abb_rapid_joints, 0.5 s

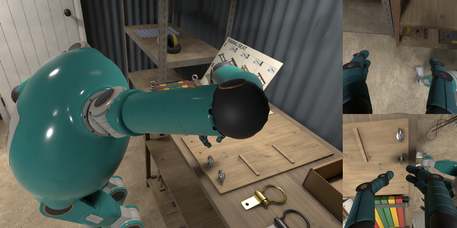R joints 147 90 -115 133 -72 75 66, 377 -248 942, 0 -1 -100, -100 4 -1, 26, tips 0 -22 146, 12 21 147, -12 21 147. L joints -36 18 8 126 -149 37 -101, 163 372 583, 51 0 -86, 0 -100 0, 126, tips 0 75 145, 12 -74 147, -12 -74 147. Torso joints 399. Base. Camera -10 -735 1441, 35 75 -55, 91 -40 3
T_ROB_R: MoveAbsJ [146.9,90.3,-114.9,132.6,-71.9,75.4,65.7], vmax, fine, tool0;
T_ROB_R: g_MoveTo 26.1;
T_ROB_R: Set_thumb [0.0,-22.1,145.7];
T_ROB_R: Set_index [11.5,21.4,146.7];
T_ROB_R: Set_middle [-11.5,20.9,146.5];
T_ROB_L: MoveAbsJ [-36.3,17.6,8.1,125.7,-149.2,36.8,-100.6], vmax, fine, tool0;
T_ROB_L: g_MoveTo 126.1;
T_ROB_L: Set_thumb [0.0,75.1,145.4];
T_ROB_L: Set_index [11.5,-74.1,146.5];
T_ROB_L: Set_middle [-11.5,-74.1,146.5];
Set_torso [398.9];
Set_base [0.0,0.0,0.0];

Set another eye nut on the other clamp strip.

T_ROB_R: MoveAbsJ [146.9,90.2,-114.9,132.6,-71.9,75.4,65.7], vmax, fine, tool0;
T_ROB_R: g_MoveTo 26.0;
T_ROB_R: Set_thumb [0.0,-22.4,146.2];
T_ROB_R: Set_index [11.5,21.4,146.0];
T_ROB_R: Set_middle [-11.5,20.6,146.4];
T_ROB_L: MoveAbsJ [-36.3,17.7,8.1,125.7,-149.1,36.8,-100.6], vmax, fine, tool0;
Set_base [-1.6,-14.1,-1.1];
